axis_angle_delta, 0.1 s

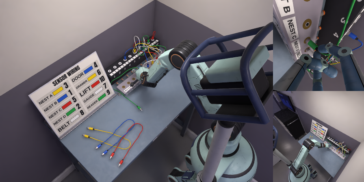R 612 -78 73, 70 -41 -58, 50 -30 81, 16, tips 0 28 101, 11 2 142, -9 1 142. Base. Camera -89 673 1240, 41 -43 -80, -72 -70 0

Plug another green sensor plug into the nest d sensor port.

position: 0.0 0.0 -0.1; rotation: 0.20 0.98 0.01 0.1; gripper: 2.8; thumb: 0.0 0.0 0.2; index: 1.0 0.7 0.2; middle: -1.0 0.7 0.2
